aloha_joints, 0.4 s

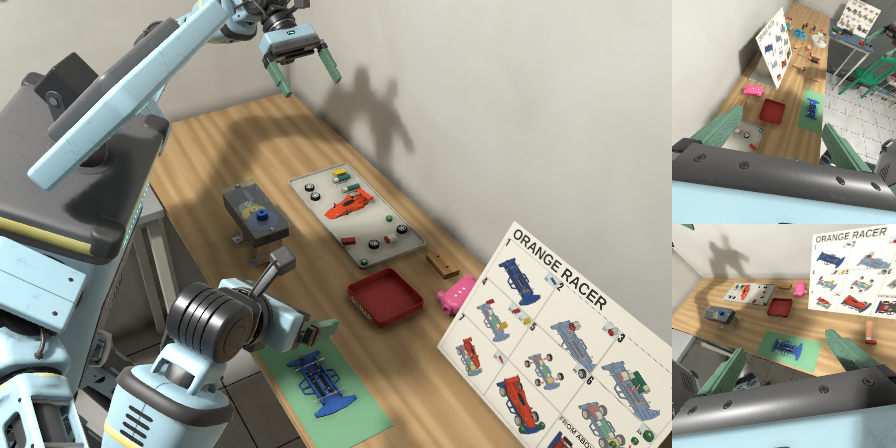R joints 77 60 -15 124 -75 82 1, 434 -228 374, 35 71 -61, 85 -51 -10, 110. L joints 47 93 7 111 -49 68 -26, 434 358 416, 47 -67 -57, -79 -60 6, 110. Torso joints 430. Base. Camera 517 -883 1039, -3 78 -62, 100 2 -2
[0.812, 1.618, 0.122, 1.945, -0.854, 1.181, -0.447, 1.00, 1.350, 1.053, -0.266, 2.159, -1.305, 1.430, 0.019, 1.00, 0.430, 0.000, 0.000, 0.000]

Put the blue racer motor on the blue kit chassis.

[1.024, 1.464, -0.186, 1.995, -1.047, 1.128, -0.353, 1.00, 1.348, 1.053, -0.266, 2.159, -1.306, 1.429, 0.018, 1.00, 0.430, 0.000, 0.000, 0.000]
